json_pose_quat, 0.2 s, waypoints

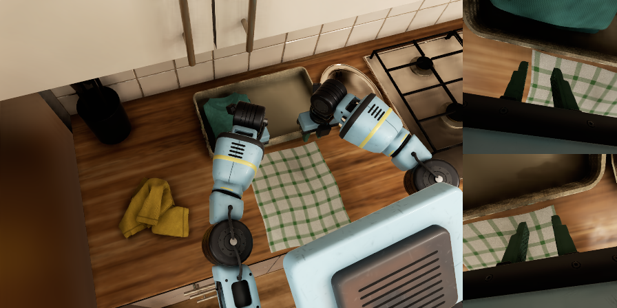R 671 -112 973, -1 -1 -100, -1 -100 1, 34. L 672 100 973, -1 0 -100, 0 -100 0, 34. Base. Camera 253 279 1944, 40 -13 -91, -29 -96 1
{"right": {"position": [0.671, -0.112, 0.973], "rotation": [0.003, 1.000, -0.004, -0.003], "gripper": 0.034}, "left": {"position": [0.672, 0.100, 0.973], "rotation": [0.001, 1.000, 0.000, -0.005], "gripper": 0.034}, "base": [0.000, 0.000, 0.000]}

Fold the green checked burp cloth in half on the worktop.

{"right": {"position": [0.674, -0.111, 0.970], "rotation": [0.003, 1.000, -0.004, 0.000]}, "left": {"position": [0.675, 0.099, 0.969], "rotation": [0.001, 1.000, 0.000, -0.003]}}
